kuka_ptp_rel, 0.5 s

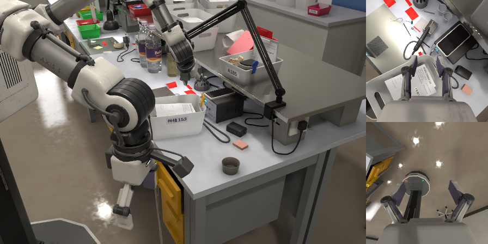R joints 127 0 67 0 -60 0, 680 -248 276, 0 0 -100, 0 -100 0, 96. L joints 129 23 98 -80 -49 -39, 550 519 184, 0 60 -80, 100 4 4, 45. Torso joints 712. Camera 908 -651 738, -28 81 -52, 95 32 -1

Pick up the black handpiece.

R: PTP_REL {A1 -0.09, A2 0.09, A3 -0.10, A4 -0.01, A5 -0.02, A6 -0.07}
L: PTP_REL {A1 0.64, A2 17.20, A3 4.18, A4 -27.79, A5 -0.37, A6 -10.49}
